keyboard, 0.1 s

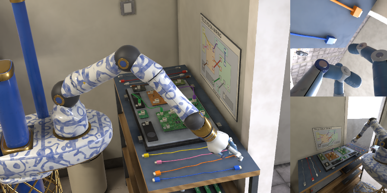R 281 993 1253, 62 78 9, 77 -63 11, 41, tips 0 29 102, 25 14 147, -24 14 146. Base. Camera 1053, -3 49 87, 100 6 0

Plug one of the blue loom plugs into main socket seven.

-
